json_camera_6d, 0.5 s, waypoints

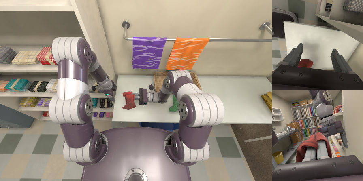R -53 33 689, -99 -6 -11, -1 -84 55, 7. L -166 23 806, 10 41 91, 1 -91 41, 80. Base. Head 0 57. Camera 876, 0 -54 -84
{"right": {"position": [-0.053, 0.033, 0.689], "rotation": [0.130, -0.546, -0.828, -0.011, -0.836, 0.549], "gripper": 0.007}, "left": {"position": [-0.166, 0.023, 0.806], "rotation": [-0.995, 0.035, 0.096, 0.008, -0.913, 0.408], "gripper": 0.080}, "base": [0.000, 0.000, 0.000], "head": [0.002, 1.001]}

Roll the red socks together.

{"right": {"position": [-0.046, 0.012, 0.724], "rotation": [0.106, -0.559, -0.823, -0.007, -0.828, 0.561], "gripper": 0.005}, "left": {"position": [-0.167, 0.023, 0.806], "rotation": [-0.995, 0.035, 0.097, 0.007, -0.913, 0.408], "gripper": 0.080}, "base": [0.000, 0.000, 0.000], "head": [0.001, 1.001]}
